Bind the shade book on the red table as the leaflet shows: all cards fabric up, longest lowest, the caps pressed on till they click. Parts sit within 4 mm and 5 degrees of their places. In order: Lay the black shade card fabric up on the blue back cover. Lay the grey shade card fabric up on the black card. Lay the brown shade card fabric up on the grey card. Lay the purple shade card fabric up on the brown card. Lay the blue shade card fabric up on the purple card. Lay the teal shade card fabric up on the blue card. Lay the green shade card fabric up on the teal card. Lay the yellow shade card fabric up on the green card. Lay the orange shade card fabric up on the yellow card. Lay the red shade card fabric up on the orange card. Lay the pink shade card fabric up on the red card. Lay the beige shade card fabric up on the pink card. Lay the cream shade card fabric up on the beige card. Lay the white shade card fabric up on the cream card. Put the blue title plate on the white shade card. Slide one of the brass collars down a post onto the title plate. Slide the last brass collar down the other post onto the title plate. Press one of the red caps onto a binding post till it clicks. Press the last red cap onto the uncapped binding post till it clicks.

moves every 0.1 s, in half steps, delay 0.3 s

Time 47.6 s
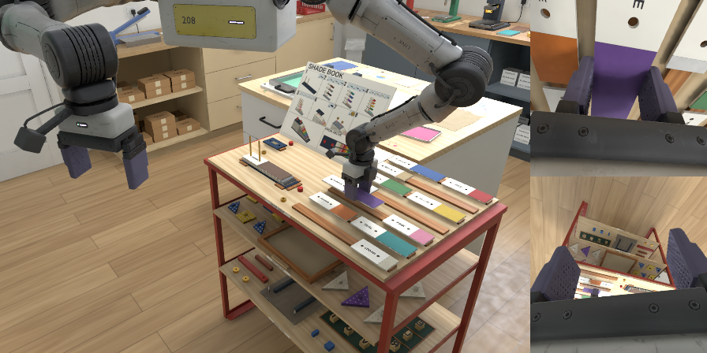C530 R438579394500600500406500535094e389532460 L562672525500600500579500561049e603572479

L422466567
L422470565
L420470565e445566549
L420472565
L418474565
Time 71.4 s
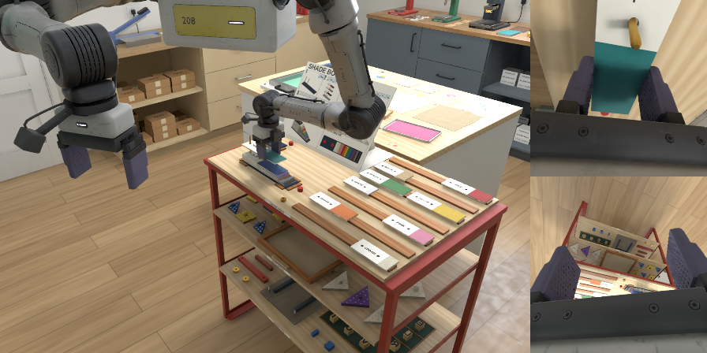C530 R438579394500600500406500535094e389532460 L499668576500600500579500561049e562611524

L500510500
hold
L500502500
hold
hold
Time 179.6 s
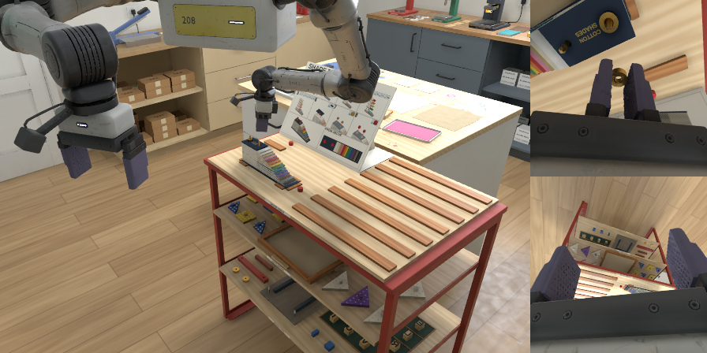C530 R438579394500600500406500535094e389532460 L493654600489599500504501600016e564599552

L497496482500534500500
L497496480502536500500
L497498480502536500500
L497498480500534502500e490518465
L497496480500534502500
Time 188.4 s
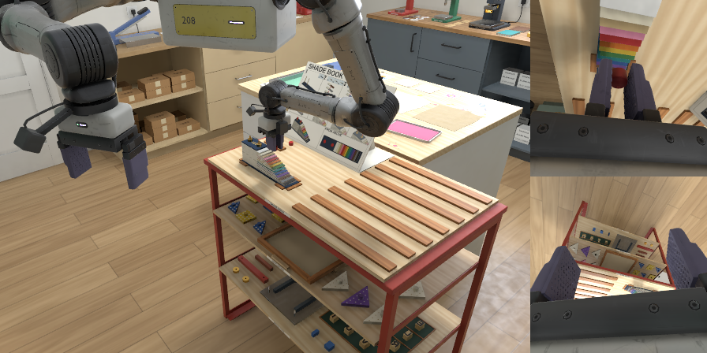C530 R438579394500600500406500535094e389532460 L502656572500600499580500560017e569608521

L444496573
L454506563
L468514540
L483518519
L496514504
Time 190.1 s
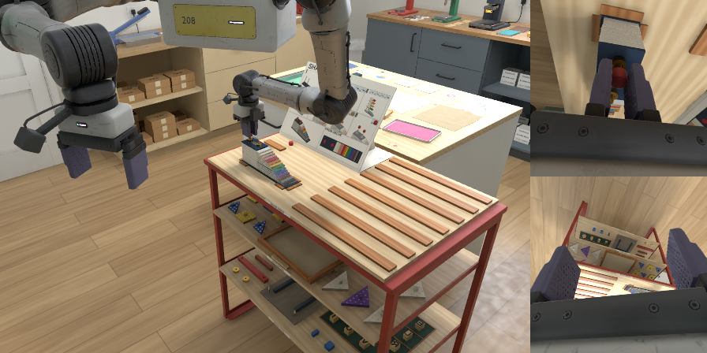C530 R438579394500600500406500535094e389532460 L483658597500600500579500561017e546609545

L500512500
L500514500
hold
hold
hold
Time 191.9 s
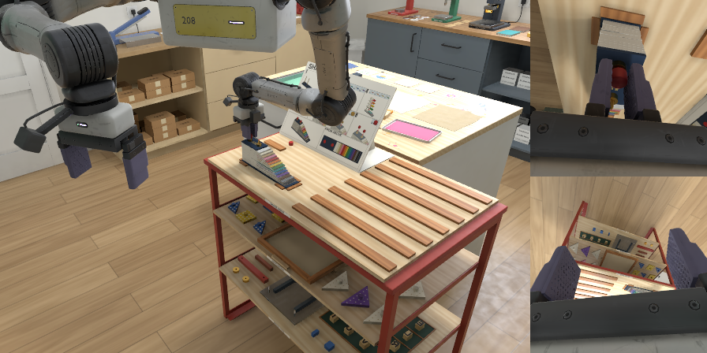C530 R438579395500600500406500535094e389532460 L483659597500600500579500561017e545610544

hold
L502498500
L502488500
L502476502500502500500
L508462508500512500500
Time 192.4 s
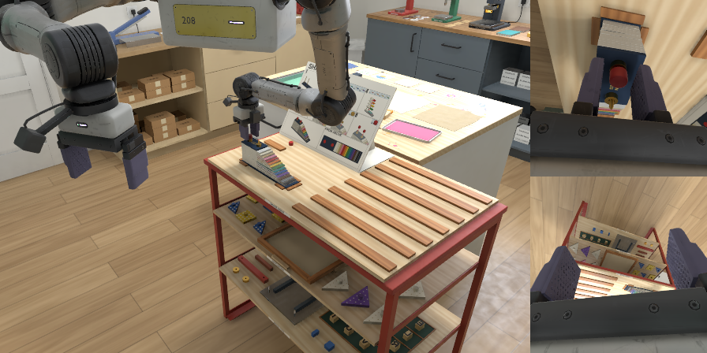C530 R438579394500600500406500535094e389532460 L483659597500600500579500561032e545610544

L515454513500520500505
L521464519500528500500
L525484523500534498500
L527500522500534498500
L527508522500534500500
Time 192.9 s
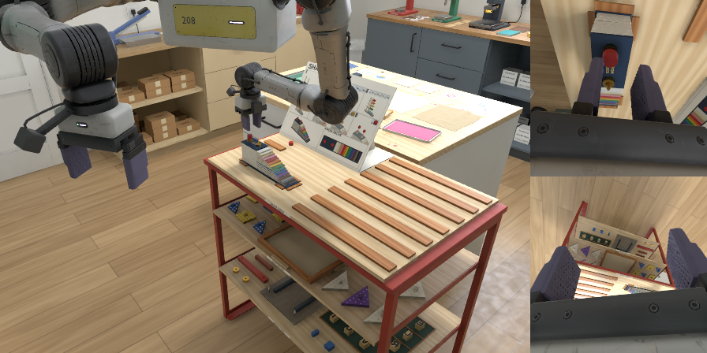C530 R438579395500600500406500535094e389532460 L486649599500600500587500549032e547609545

L527512522500536500500
L527516522500534500500
L525516523500534500500
L527518522500536500500
L525518523502534500500
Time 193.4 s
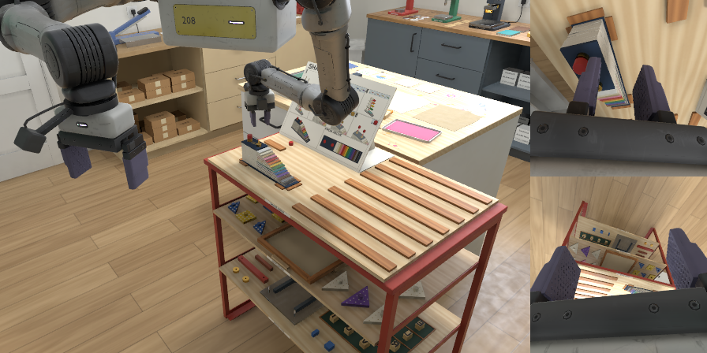C530 R438579394500600500406500535094e389532460 L493651605500600500598500520037e547609544

L525520521502534500500
L527520520500534500500
L527518522500534500500e507496510
L527518524500534500500e507494512
L527518522500536500500e500496506
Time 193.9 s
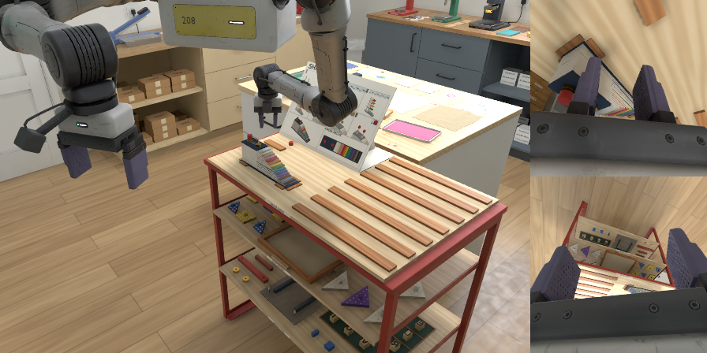C530 R438579394500600500406500535094e389532460 L501657612500600500599500484037e545610543

L525518521500536500500e503494510
L527518522502534498500e511492515
L529518524502534498500e507494514
L525520523500534500500e505492514
L523520521500534502500e509488518
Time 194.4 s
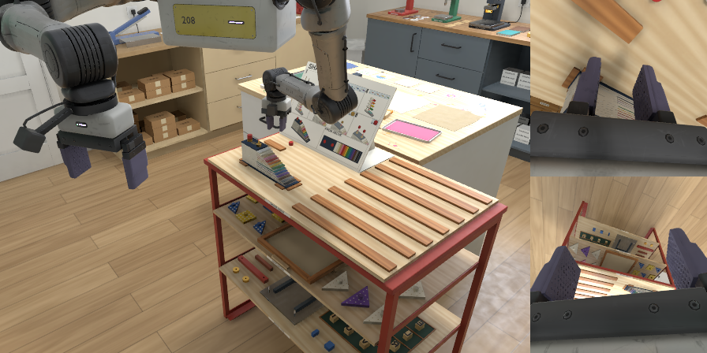C530 R438579394500600500406500535094e389532460 L509662618500600500588500452037e547608546

L527518522500534500500e513488519
L527520520500532500500e511488519
L521522519502528500500e503492514
L513524511502518500500
L506522506500510500500
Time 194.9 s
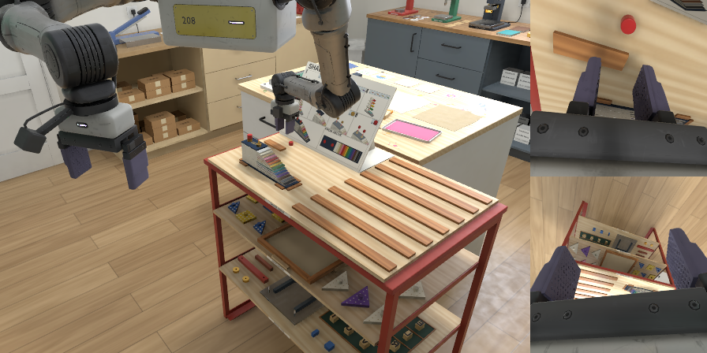C530 R438580395500600500406500535094e389532460 L515667623500600500570499428037e549606550

L504512502
hold
L500500500
hold
L500502500
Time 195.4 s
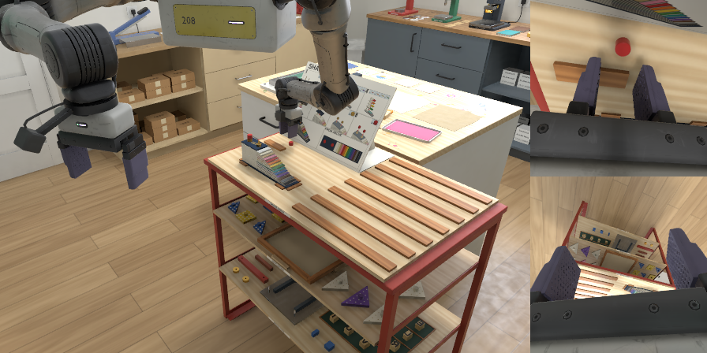C530 R438579394500600500406500535094e389532460 L518672626500600500560500420037e548605553

L500510498
L500520498
L500532496
L500540498
L500536498
L500524500
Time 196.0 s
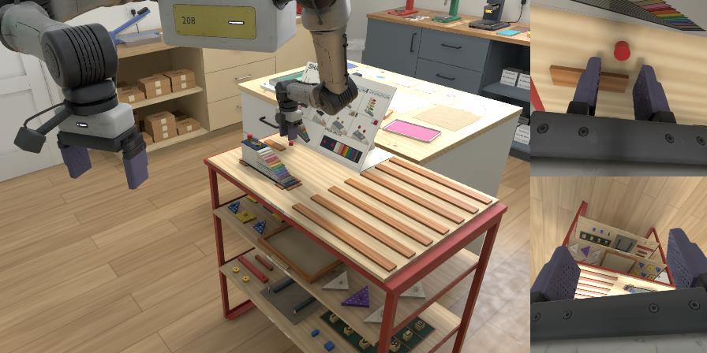C530 R438579394500600500406500535094e389532460 L518675625500600500560500420037e547605553

hold
L500502500
L500500500500500500463
hold
hold
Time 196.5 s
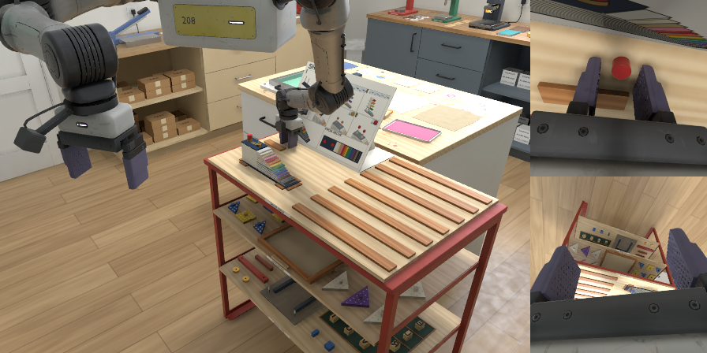C530 R438579394500600500406500535094e389532460 L518682625500600500560500420037e544605554

hold
hold
hold
hold
hold
L500498500
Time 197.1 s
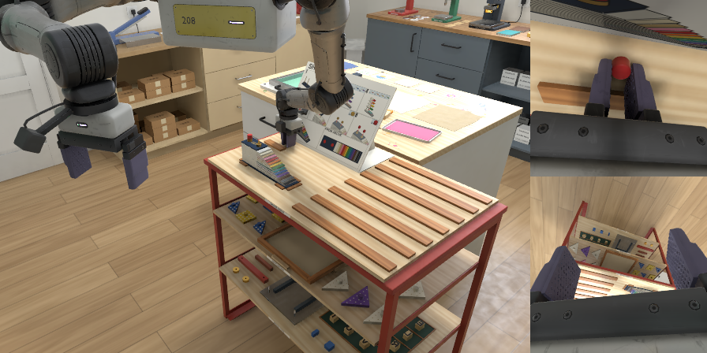C530 R438579394500600500406500535094e389532460 L518682625500600500560500420017e544605554

L500488500
L500472498500498500500
L496450492500492500500
L493430486500486500500
L487420479500478500500
L482422473498470500500e531500482
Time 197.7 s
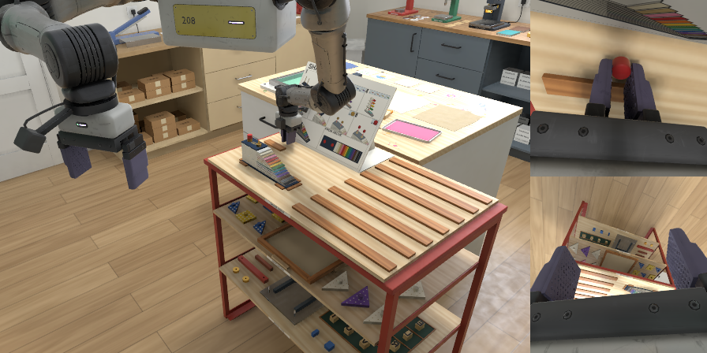C530 R438579395500600500406500535094e389532460 L518677625500600500562500421017e546605553

L480440469498466500500
L480460467498464500500
L480476467500462500500
L480486467500464500500
L478490465498464500500
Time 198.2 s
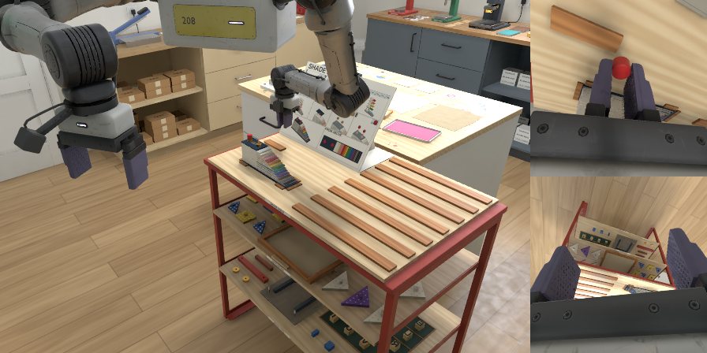C530 R438579394500600500406500535094e389532460 L513657617500600500582500442017e556605548

L480492467498464500500
L480494469500464500500
L480496469500464500500
L480498467500464500500
L480498467500466500500
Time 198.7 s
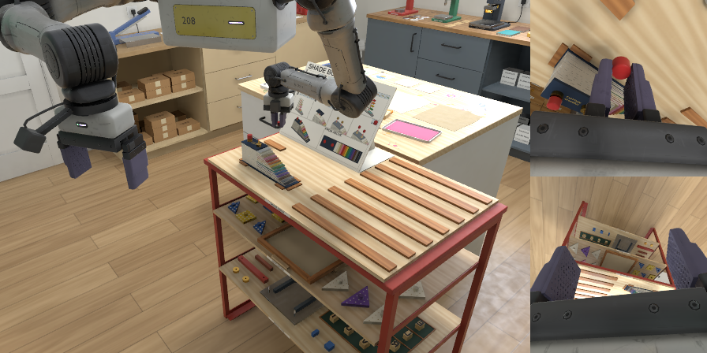C530 R438579394500600500406500535094e389532460 L507654608500600500597500474017e560605546

L480496469500466500500
L480496469498464500500
L480496467498464500500
L480498467500464500500
L480498467500464500500e504500494
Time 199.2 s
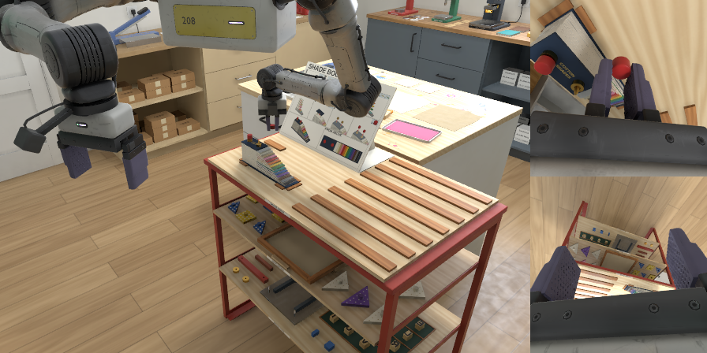C530 R438579394500600500406500535094e389532460 L502654600500600500600499504017e563604545

L480496469500466500500
L480496467498466500500
L480498469498464500500
L482502471500468502500
L485506475500472502500
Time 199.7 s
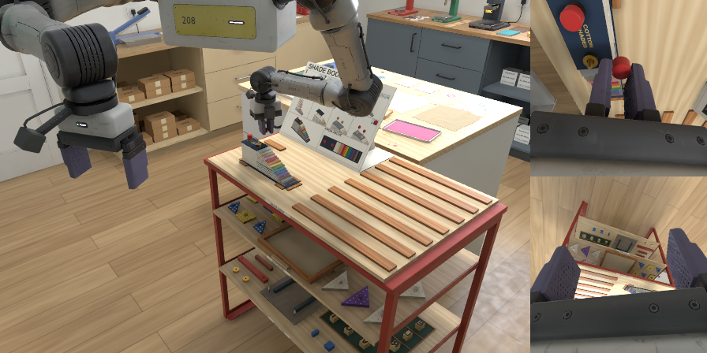C530 R438579394500600500406500535094e389532460 L496653590501600500591500541017e564603545

L489512483500480500500
L493514490500490500500
L496510496500496500500
L500504498
hold
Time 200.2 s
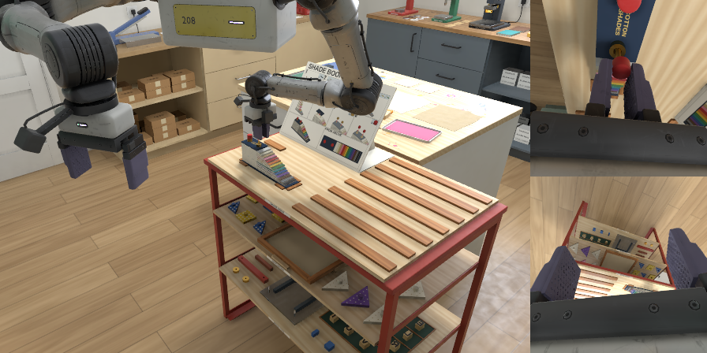C530 R438579395500600500406500535094e389532460 L493654584500600500580500560017e565603545

hold
L500504500
L502508500
L502510500
L500512500
L498512500
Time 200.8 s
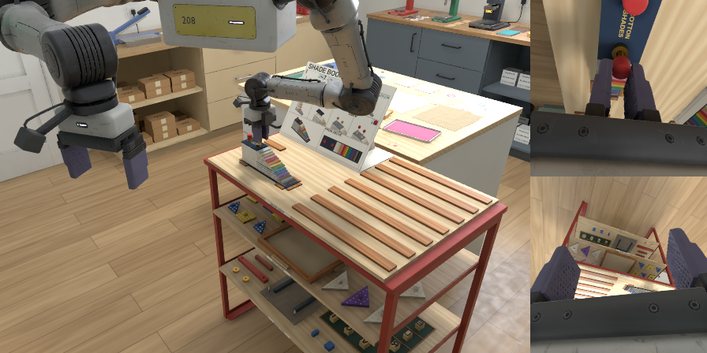C530 R438579394500600500406500535094e389532460 L493656584500600500579500561017e564603545

L500510500
L500510500
L500510500
L500514500
L500514500
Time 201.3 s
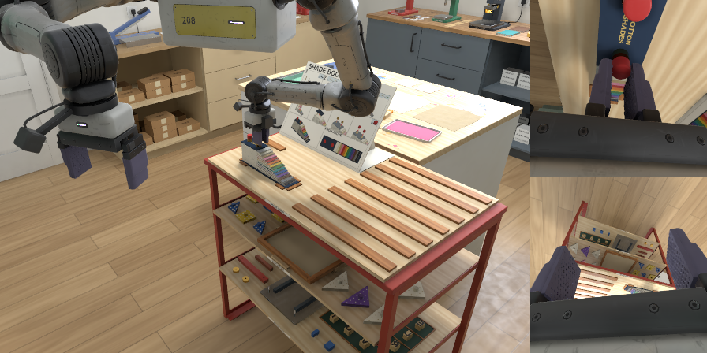C530 R438579394500600500406500535094e389532460 L493659584500600500579500561017e564603545

hold
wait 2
L500508500
L500500500
L500496500
L500492500
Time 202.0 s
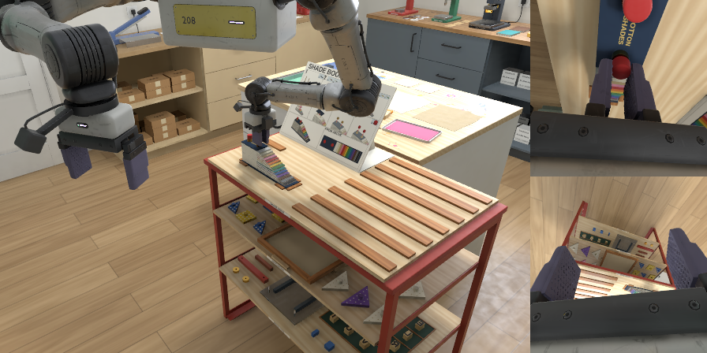C530 R438580394500600500406500535094e389532460 L493659584500600500579500561017e564604545

L500490500
hold
hold
hold
L500502500
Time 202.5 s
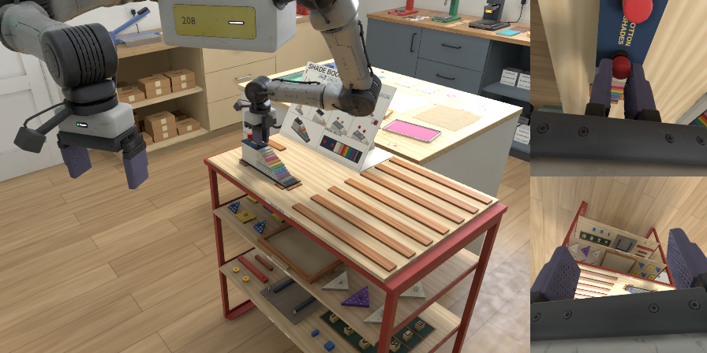C530 R438579394500600500406500535094e389532460 L493658584500600500579500561017e564603545

L500506500500500500515
L500504500
hold
hold
hold
L500502500
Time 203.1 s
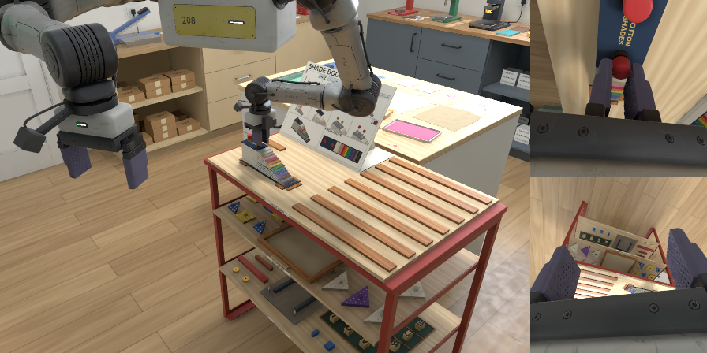C530 R438579394500600500406500535094e389532460 L493659584500600500579500561017e564603545

L500500500
L500490500
L500478500
L502458498
L504440494500500500540
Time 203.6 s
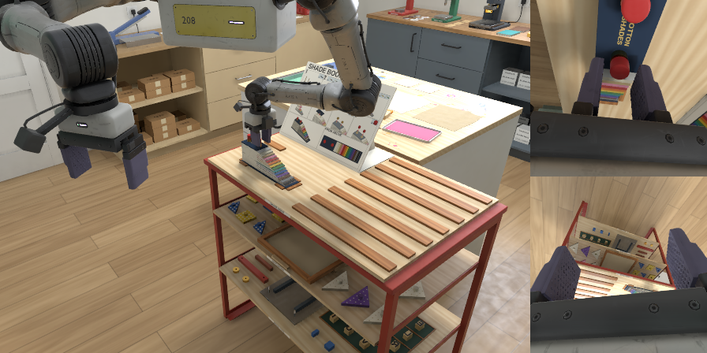C530 R438579394500600500406500535094e389532460 L493659584500600500579500561032e564603545

L511432485500500500540e518492501
L521430475500500500540e526490493
L532430462498500500540e535488486
L537434452498500500540e541486478
L537444450500500498540e543480484
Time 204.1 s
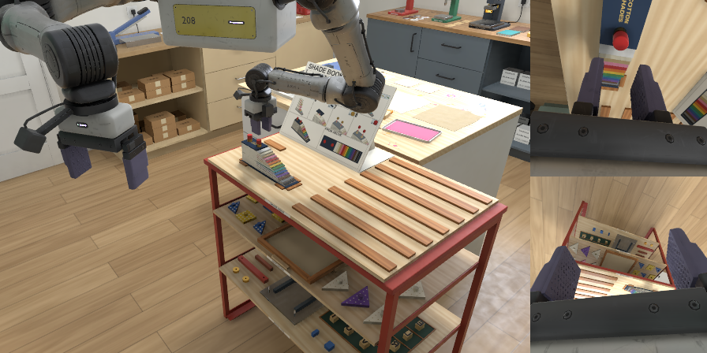C530 R438579395500600500406500535094e389532460 L494646582500600501579500561032e567601546

L534454456500500498540e546468501
L524468471500500500540e539468510
L517480481498500500540e525478509
L507492490498500500535e510488505
L502498498
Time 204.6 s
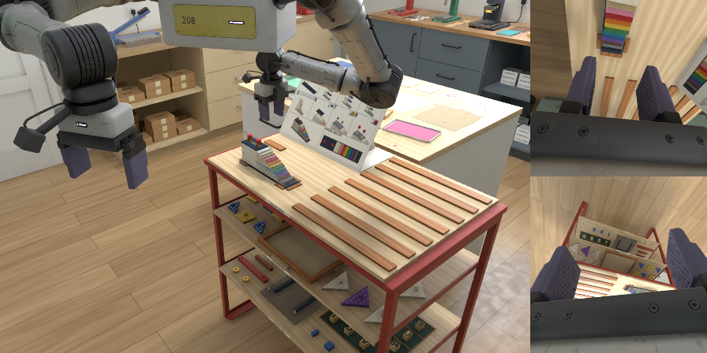C530 R438579394500600500406500535094e389532460 L504628570500600501579499561054e580594543

hold
hold
hold
hold
hold
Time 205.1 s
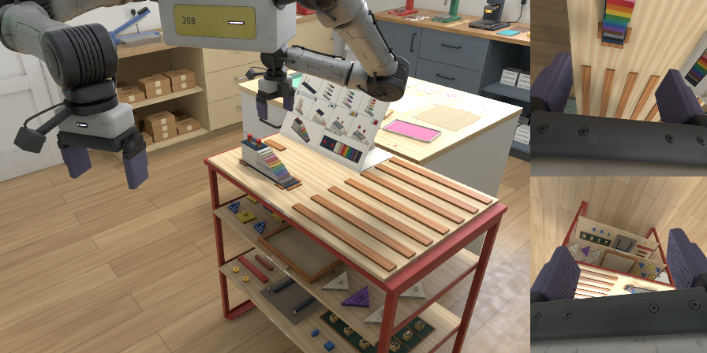C530 R438579394500600500406500535094e389532460 L505626568500600500579500561094e582593544

hold
hold
hold
hold
hold
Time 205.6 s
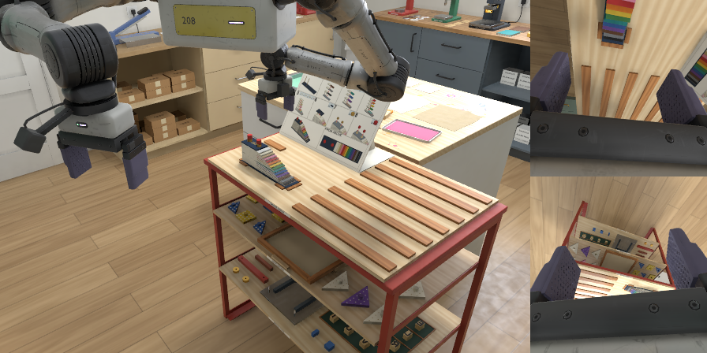C530 R438579394500600500406500535094e389532460 L505626568500600500579500561094e582593544

hold
hold
hold
hold
hold
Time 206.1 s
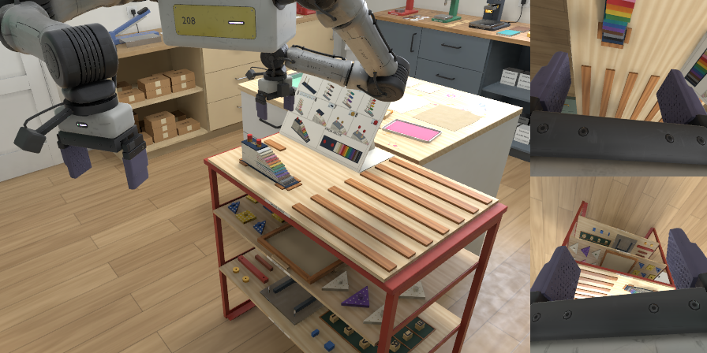C530 R438579394500600500406500535094e389532460 L505626568500600500579500561094e582593544

done
